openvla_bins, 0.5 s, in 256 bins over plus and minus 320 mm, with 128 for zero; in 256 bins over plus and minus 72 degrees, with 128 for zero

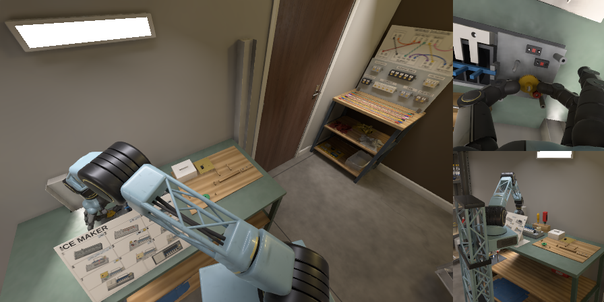R -603 325 901, -1 73 69, -72 47 -51, 29, tips 0 -27 158, 30 102 173, 0 25 160, -30 101 174. Base. Camera 928, 0 -73 -69

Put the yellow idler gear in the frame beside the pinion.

128 129 129 128 128 128 53 128 126 129 128 128 128 128 130 129 128 128 128 128 128 128
